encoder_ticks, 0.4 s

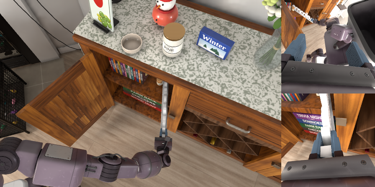R joints 2 57 -7 34 -130 -63 42, 253 -864 531, 89 -36 -26, -37 -93 1, 16. L joints 107 50 12 130 -53 76 31, 498 119 1188, -30 -94 -19, -89 20 42, 94. Torso joints 20. Camera -42 -703 1805, 41 -8 -91, -29 -95 -5
2070,2699,1973,2433,566,1335,2525,16,3265,2618,2179,3529,1446,2912,2395,94,20

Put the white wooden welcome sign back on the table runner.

2109,2692,1940,2340,536,1264,2569,8,3265,2618,2180,3529,1446,2912,2395,94,20
